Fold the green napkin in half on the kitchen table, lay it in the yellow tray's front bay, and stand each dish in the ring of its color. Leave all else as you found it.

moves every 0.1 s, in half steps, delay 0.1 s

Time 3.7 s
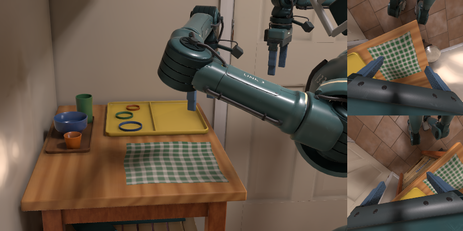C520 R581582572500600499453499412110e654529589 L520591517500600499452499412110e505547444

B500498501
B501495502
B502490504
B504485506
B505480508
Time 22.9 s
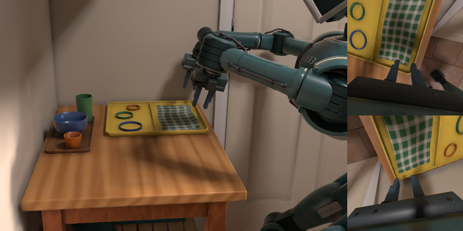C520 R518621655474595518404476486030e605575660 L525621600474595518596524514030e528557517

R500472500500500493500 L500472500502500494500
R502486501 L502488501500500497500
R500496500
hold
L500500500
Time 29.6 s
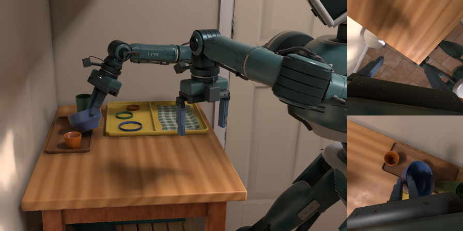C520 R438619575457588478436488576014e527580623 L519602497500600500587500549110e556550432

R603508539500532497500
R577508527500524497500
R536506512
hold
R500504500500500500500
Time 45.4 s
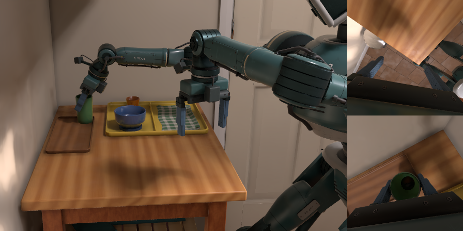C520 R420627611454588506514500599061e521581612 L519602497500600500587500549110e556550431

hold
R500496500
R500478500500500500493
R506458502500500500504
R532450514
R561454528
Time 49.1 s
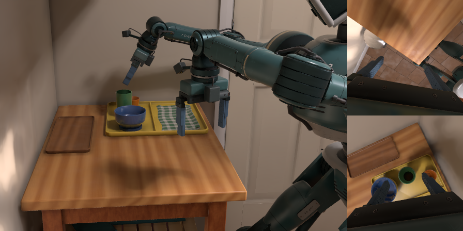C520 R463604624452588502504500600091e556575649 L519602497500600500587500549110e556550431

R605464478501482498500
R604470480500484497500
R586474484498486499500e567488517
R564482488498490499500e552498511
R537490490498494499500
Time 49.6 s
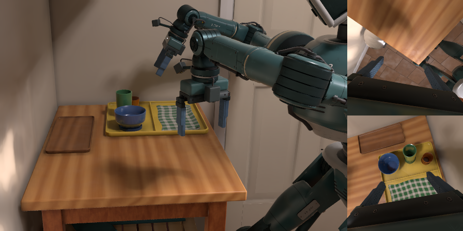C520 R489595619453588496490500599110e577570656 L519602497500600500587500549110e556550432

R515498496
hold
hold
hold
hold
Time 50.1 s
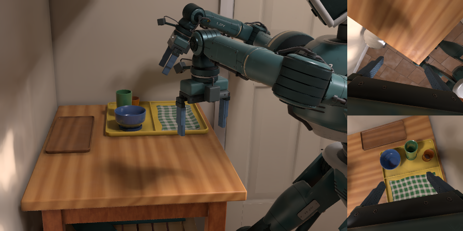C520 R493594619453588494488500599110e581569657 L519602497500600500587500549110e556550431

hold
hold
hold
hold
hold
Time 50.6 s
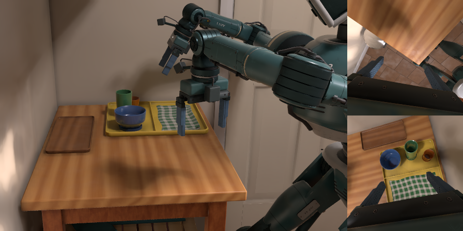C520 R493594619453588494488500599110e581569657 L519602497500600500587500549110e556550431

done
